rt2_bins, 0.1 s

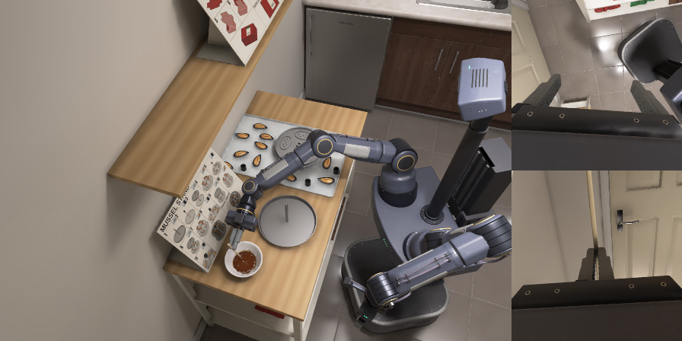R 770 41 193, 48 85 -21, -87 50 0, 5. L 377 343 181, 6 -6 -100, -70 -71 0, 110. Base. Camera 664 682 1503, -2 -59 -81, -98 16 -10

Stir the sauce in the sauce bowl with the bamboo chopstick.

0 129 138 127 128 128 128 255 128 128 128 128 128 128 0 128 128 128
